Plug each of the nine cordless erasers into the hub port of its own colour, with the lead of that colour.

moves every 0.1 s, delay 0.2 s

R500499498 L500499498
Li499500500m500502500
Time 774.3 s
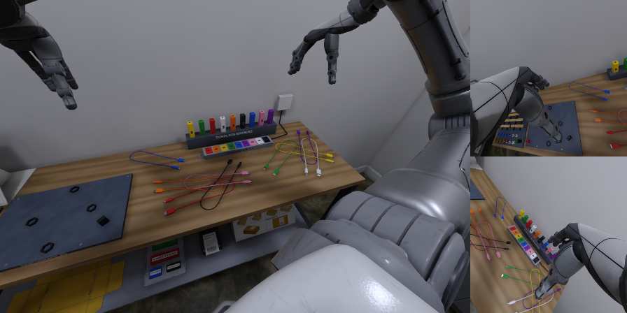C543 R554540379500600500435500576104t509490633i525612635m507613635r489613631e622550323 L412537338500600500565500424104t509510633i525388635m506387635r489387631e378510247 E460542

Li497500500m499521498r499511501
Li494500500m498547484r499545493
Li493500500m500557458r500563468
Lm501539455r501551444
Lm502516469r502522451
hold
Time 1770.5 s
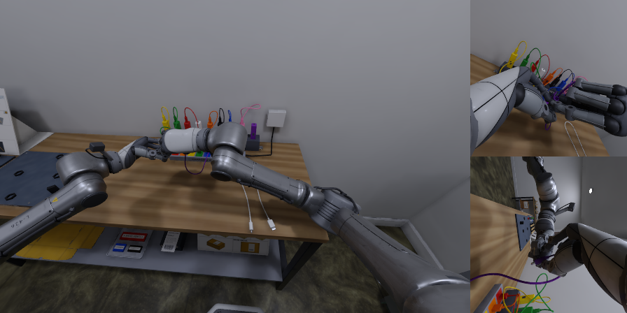C543 R447588356447554566415465460000t517542634i532558635m507547574r489543565e568608310 L445595357593534515516500401000t518461623i520442622m507451568r489453560e356598251 E504542

Rt502521492i492481491m500500497r500501497 Lt498487495
Rt503523491i501478490m500500497 Lt498488495i501509496
Rt502524491i503479491m500501497r500501498 Lt497491497i501507497
Rt503525490i504481491r500502499 Lt498497499i501503499m500500502r500501501
Rt503525490i503482492m500501499 Lt499499501m500501504r500501503
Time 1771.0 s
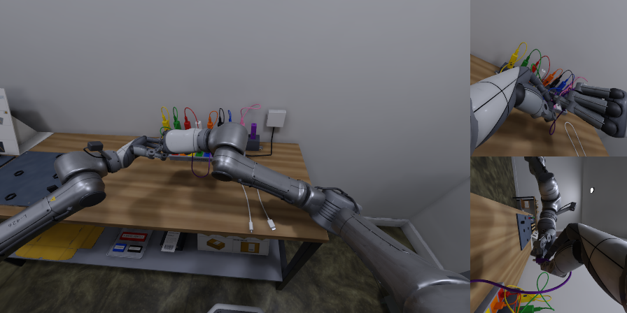C543 R447589356447554566415465460000t516537635i520559635m507548568r489545561e568608310 L445595357593534515516500401000t519455620i520443622m507451568r489453560e355597251 E504542

Rt502525490 Li500502499m500501504r500502504
Rt502525490 Lt500498500i500503499
Rt502526490 Lt500497499i501504498r500500501
Rt502525490 Lt500496499i501505498r500499499
Rt502525490 Lt500495499i501506497m500500499
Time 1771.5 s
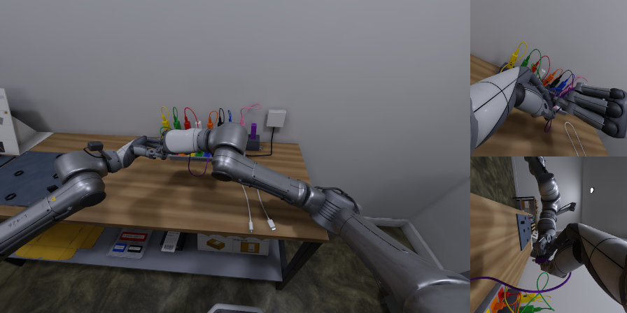C543 R447589356447554566415465460000t516537635i520559635m507549568r489546561e568608310 L445595357593534515516500401000t519455620i520442623m507453572r489455564e356597251 E504542

Rt502525490 Lt500499500i500502499
Rt502525490 Lt499504502i499498501m500500504r500501503
Rt502525490 Lt499501502m499500509r500502508
Rt502525490 Lt500500502
Rt502526490 Lt499506502i500497500m500500502
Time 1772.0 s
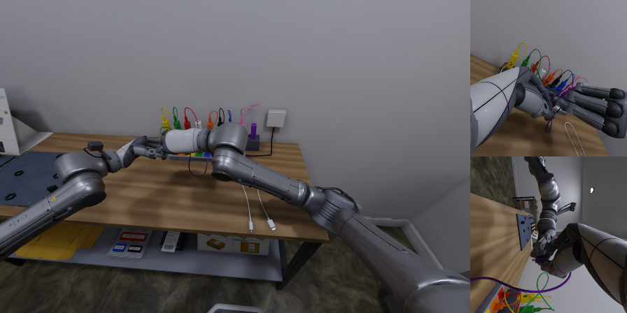C543 R447589356447554566415465460000t516537634i520558635m507549568r489547561e568608310 L445595357593534515516500401000t519455621i519440623m507453578r489456569e356597251 E504542

Rt502526490 L499498498t498512502i499494500m500500502
Rt502526490 L494496498t497517502i499492500
Rt502526490 L485494497t497520501i499490500
R502498498t502525490 L478491497t499508500
R507497496t502525490 L476489500t500501500
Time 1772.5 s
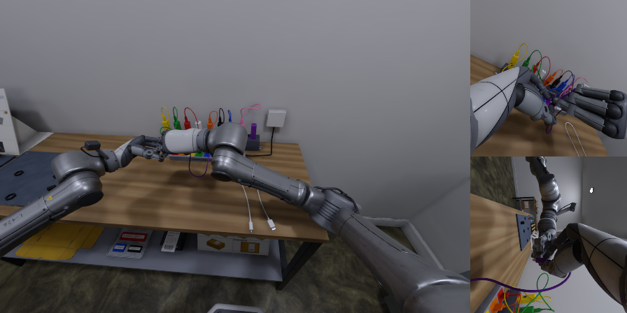C543 R447589356447554566415465460000t517538634i520560635m507549568r489547561e568608310 L442593357593534515516500401013t516471623i518431624m507453580r489456571e353592249 E504542

R513495494t502525490i501480491 L478489503t501497500
R522494493500501500500t502524491 L487492504
R531495494500502499500t502524491
R542495496501504497500t501524491 Lt500499500
R551495498501506496500t501524491 L501499499
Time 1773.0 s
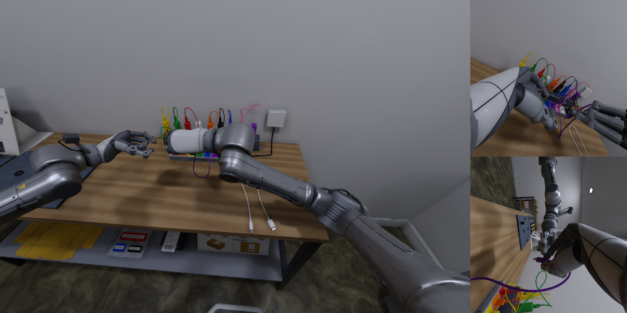C543 R457587354449554567414466462000t517538634i518560635m507549568r489547561e575609308 L433590358593534515516500401015t516472622i518427623m507453581r489456571e348577247 E504542

R554497501501507495500t501524491e539497489
R555498506501508495500t501524490
R554499511501509495500t501524490
R552500515501509495500t501524491
R550501520501509494500t500524491
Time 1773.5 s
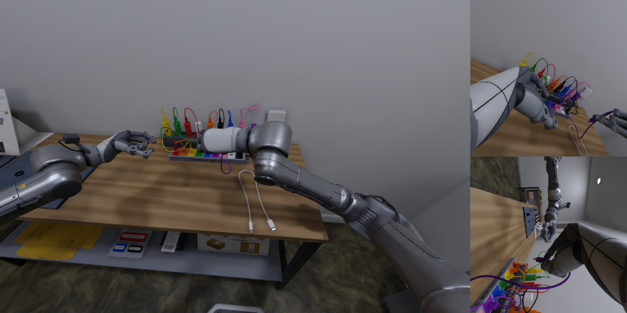C543 R482586357461556573408473472000t517539634i518560635m507549568r489547561e595607303 L433590358593534515516500401015t516471622i518427623m507453581r489456571e348577247 E504542

R548502525502509493500t499517494i502485494r500500499
R545503530502510493500t498511497i501491497
R541504534502511494500t498512496
R535505539501511494500t498513496i502489496e507492501
R530505543502511493500t498516495i503486495e500492506
